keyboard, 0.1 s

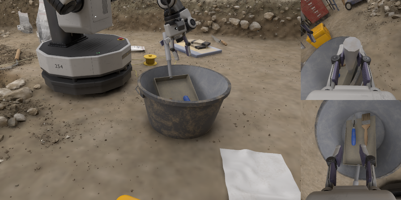R 130 282 886, 31 94 -13, -93 28 -22, 41. L 73 291 1124, -63 23 -74, -61 45 65, 26. Camera 623, 0 49 87, 100 0 0

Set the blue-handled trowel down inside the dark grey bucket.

R> z39 L> z40
